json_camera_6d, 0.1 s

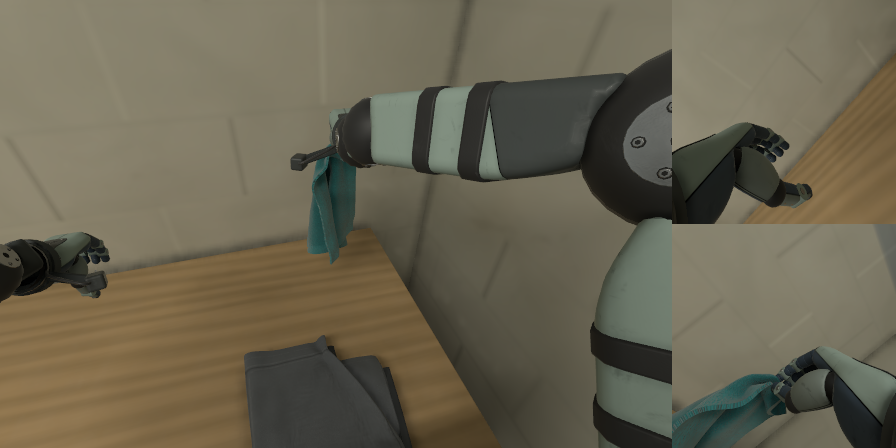R 4 -142 589, -5 31 95, -8 -95 30, 0, tips 15 40 101, 17 52 106, 3 50 105, -11 44 102. L -379 80 504, -7 61 79, 26 78 -57, 50, tips 12 -8 104, 17 -71 105, 3 -71 105, -10 -72 103. Base. Head -17 37. Camera 735, 0 -79 -61
{"right": {"position": [0.004, -0.142, 0.589], "rotation": [-0.995, 0.064, -0.077, -0.084, -0.949, 0.304], "gripper": 0.000, "thumb": [0.015, 0.040, 0.101], "index": [0.017, 0.052, 0.106], "middle": [0.003, 0.050, 0.105], "ring": [-0.011, 0.044, 0.102]}, "left": {"position": [-0.379, 0.080, 0.504], "rotation": [0.962, -0.166, 0.219, 0.264, 0.775, -0.574], "gripper": 0.050, "thumb": [0.012, -0.008, 0.104], "index": [0.017, -0.071, 0.105], "middle": [0.003, -0.071, 0.105], "ring": [-0.010, -0.072, 0.103]}, "base": [0.000, 0.000, 0.000], "head": [-0.299, 0.651]}

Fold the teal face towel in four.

{"right": {"position": [0.004, -0.141, 0.590], "rotation": [-0.995, 0.064, -0.078, -0.084, -0.949, 0.304], "gripper": 0.000, "thumb": [0.017, 0.066, 0.084], "index": [0.017, 0.028, 0.095], "middle": [0.004, 0.040, 0.100], "ring": [-0.011, 0.044, 0.102]}, "left": {"position": [-0.379, 0.080, 0.504], "rotation": [0.962, -0.165, 0.219, 0.264, 0.775, -0.574], "gripper": 0.050, "thumb": [0.012, -0.008, 0.104], "index": [0.017, -0.071, 0.105], "middle": [0.003, -0.071, 0.105], "ring": [-0.010, -0.072, 0.103]}, "base": [0.000, 0.000, 0.000], "head": [-0.298, 0.652]}
